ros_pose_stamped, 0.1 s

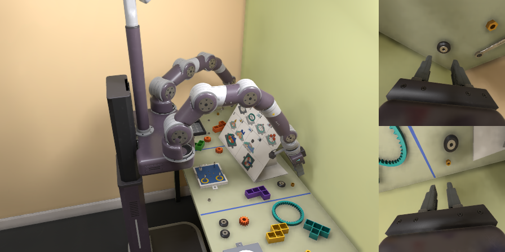R 595 -237 119, 38 -3 -92, 9 100 0, 27. L 575 506 67, 32 20 -93, -52 85 0, 49. Base. Camera -115 -1201 1040, 18 83 -52, 97 -23 -2
right_pose: {position: {x: 0.5948, y: -0.2367, z: 0.1188}, orientation: {x: 0.045, y: 0.980, z: -0.008, w: 0.194}}
right_gripper: {position: 0.0265}
left_pose: {position: {x: 0.5748, y: 0.5060, z: 0.0666}, orientation: {x: -0.265, y: 0.945, z: 0.053, w: 0.185}}
left_gripper: {position: 0.0490}
base: {forward: 0.0000, left: 0.0000, turn_left: 0.000}

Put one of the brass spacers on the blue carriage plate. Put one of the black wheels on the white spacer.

right_pose: {position: {x: 0.6011, y: -0.2159, z: 0.1089}, orientation: {x: 0.028, y: 0.980, z: -0.004, w: 0.198}}
left_pose: {position: {x: 0.5748, y: 0.5064, z: 0.0666}, orientation: {x: -0.265, y: 0.945, z: 0.053, w: 0.185}}
base: {forward: -0.0001, left: 0.0000, turn_left: 0.000}
